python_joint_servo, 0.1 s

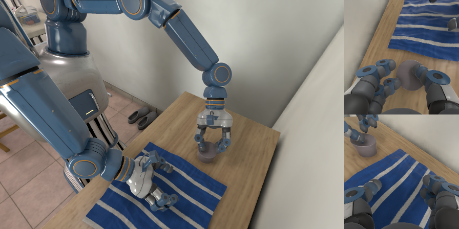R joints -19 76 -24 84 139 36 -77, 654 21 59, 66 49 -57, 68 -72 16, 74, tips 0 -49 116, 15 47 117, -15 48 117. L joints 10 71 -17 56 52 43 -32, 689 205 75, 41 -50 -76, -89 -42 -20, 26, tips 0 32 120, 15 -19 117, -26 -13 114. Torso joints 255. Camera 785 -110 538, -45 52 -73, 76 65 0
right.servo_j([-0.334, 1.327, -0.421, 1.473, 2.424, 0.621, -1.350])
right.gripper.move(0.074)
right.move_thumb(0.000, -0.049, 0.116)
right.move_index(0.015, 0.047, 0.117)
right.move_middle(-0.015, 0.048, 0.117)
left.servo_j([0.169, 1.243, -0.289, 0.971, 0.909, 0.755, -0.552])
left.gripper.move(0.026)
left.move_thumb(0.000, 0.032, 0.120)
left.move_index(0.015, -0.019, 0.117)
left.move_middle(-0.026, -0.013, 0.114)
torso.move(0.255)

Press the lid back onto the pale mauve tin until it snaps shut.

right.servo_j([-0.335, 1.325, -0.422, 1.475, 2.424, 0.621, -1.351])
right.move_index(0.015, 0.046, 0.117)
left.servo_j([0.143, 1.183, -0.318, 1.037, 0.932, 0.764, -0.566])
left.gripper.move(0.033)
left.move_thumb(0.000, 0.036, 0.120)
left.move_index(0.015, -0.021, 0.117)
left.move_middle(-0.027, -0.020, 0.117)
torso.move(0.254)
